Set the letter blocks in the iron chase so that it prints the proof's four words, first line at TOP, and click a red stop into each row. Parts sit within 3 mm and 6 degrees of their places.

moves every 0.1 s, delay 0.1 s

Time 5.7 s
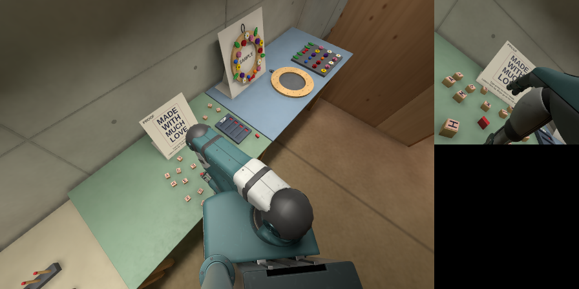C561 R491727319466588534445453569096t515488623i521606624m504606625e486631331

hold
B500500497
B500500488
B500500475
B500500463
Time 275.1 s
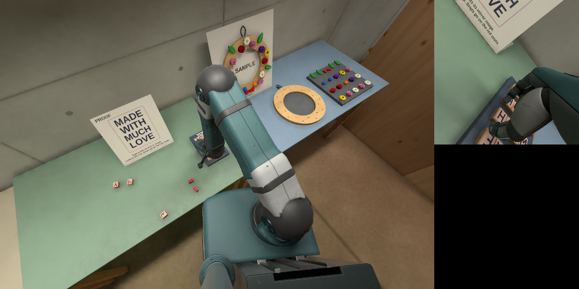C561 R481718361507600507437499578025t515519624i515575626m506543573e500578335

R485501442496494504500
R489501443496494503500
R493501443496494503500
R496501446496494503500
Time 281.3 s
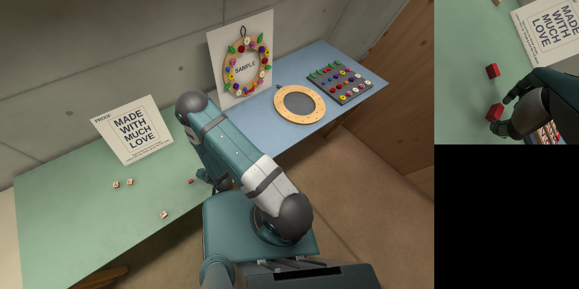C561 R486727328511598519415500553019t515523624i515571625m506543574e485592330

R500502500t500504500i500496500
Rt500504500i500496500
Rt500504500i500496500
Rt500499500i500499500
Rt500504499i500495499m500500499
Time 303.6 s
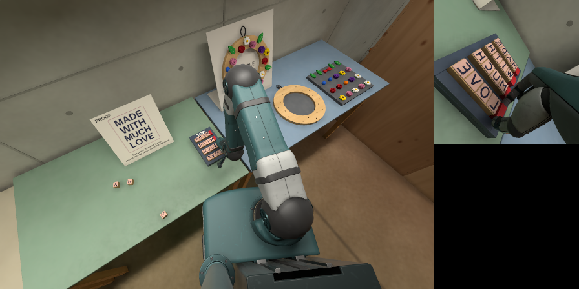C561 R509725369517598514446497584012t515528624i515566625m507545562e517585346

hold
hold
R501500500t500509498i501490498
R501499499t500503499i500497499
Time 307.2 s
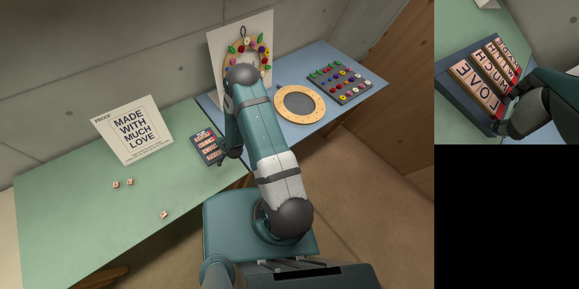C561 R509724369517598511446500584019t516523624i515571626m506543574e517584346

R499501501i500494500
Rt500504500i500499499
Rt500499500i500497499
Rt501504499i501494499
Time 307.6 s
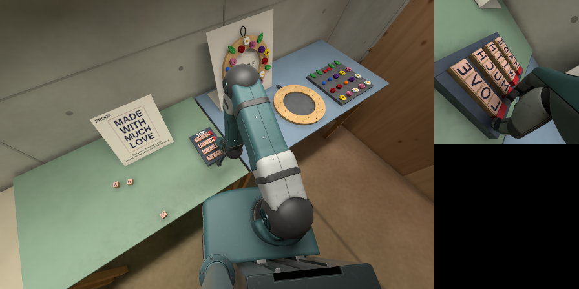C561 R508725369517598511446500584013t515527624i515567625m506543574e517585346

Rt501506498i501491498m500500497
hold
Rm500500497
Rm500500497
R500498499i501493499m500500497
R501497499m500500497
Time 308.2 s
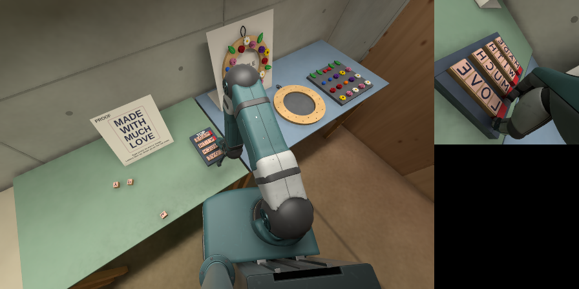C561 R508725369517598511446500584012t515527624i515566625m506543569e517585346

hold
Rt500505499i501492498m500500497
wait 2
R500500499t500503500i500496499
Rt500501500i500501500m500500501
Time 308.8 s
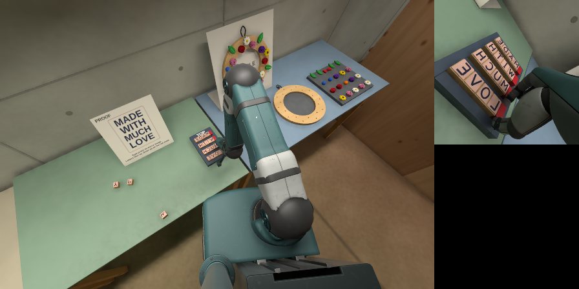C561 R509725369517598511446500584012t515527624i515566626m507543565e517585346

R501500499t500498500i500502500
Rt500496500i500504500
Rm500500501
Rt500499500
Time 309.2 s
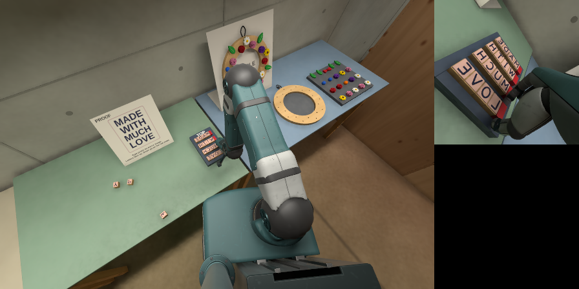C561 R509725369517598511446500584017t515525624i515570626m507543566e517585346

R500499500i500502500m500500503
R500493500t500499500i500501499m500500505
R500485500499500500500t500494500i500504499m500500506
R500473501497502500500t500485501i500513500m500500502
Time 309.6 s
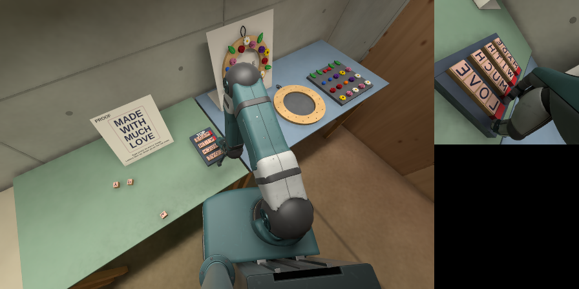C561 R509723369517598511446500584019t515524624i515572625m507543570e517584345

R501462502494504501500i500512500m500500502
R502455503490508502500t500491500m500500502
R503455504487510502500
R503462505486511502500
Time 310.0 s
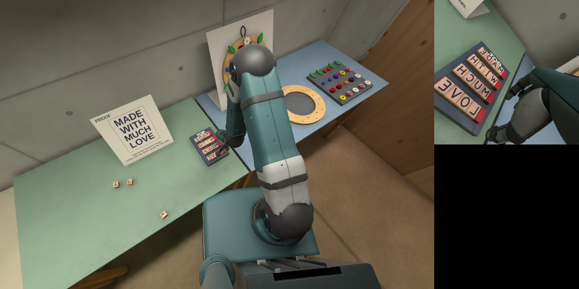C561 R509706369515599499453508588038t515510625i515584625m507543573e520567338

R504472506485512501500
R504485507485512501500
R503495506486512501500
R503499505486513500500
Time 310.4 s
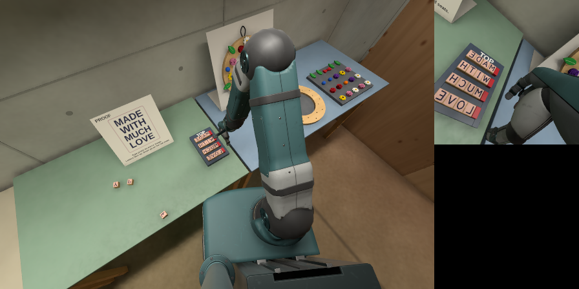C561 R510697371511596476469527591039t515510624i515584625m507543574e524555330

R504500505486513500500
R504501505486513499500
R504501505487512499500
R504501505487512499500
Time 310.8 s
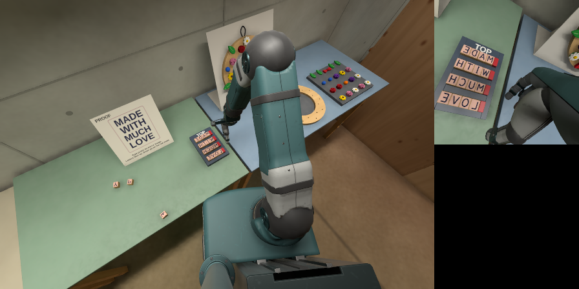C561 R511696372505589455487546588039t515510624i515584625m507543574e525557332

R503501505488512498500
R502501503491509499500
R502500502495505499500
hold
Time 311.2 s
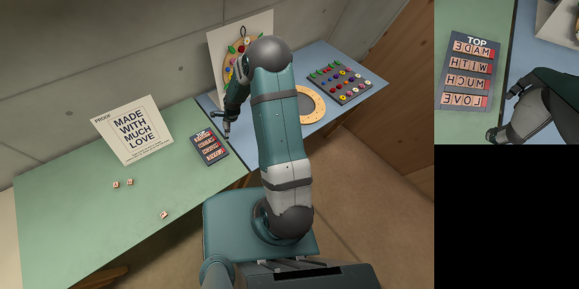C561 R512696373499581441501559581039t515510624i515584625m507543574e526561335

hold
R500500500500500500500
hold
hold
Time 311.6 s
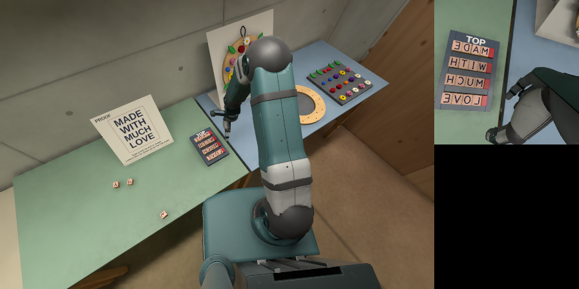C561 R512696373498580440502560580039t515510624i515584625m507543574e526562336

hold
hold
hold
hold
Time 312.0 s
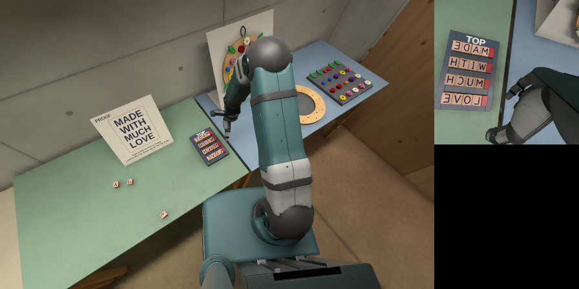C561 R512696373498580440502560580039t515510624i515584625m507543574e526562336

done
